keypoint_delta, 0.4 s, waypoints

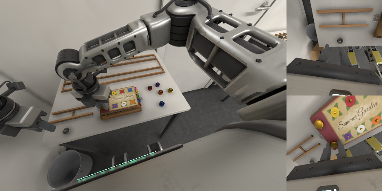R -172 358 195, 0 100 0, 100 0 -9, 22. L -345 341 98, 0 100 0, 100 0 1, 34. Base. Head -17 55. Camera 1205, 0 82 57, 100 0 0

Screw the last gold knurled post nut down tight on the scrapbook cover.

R500500500532500514468500486
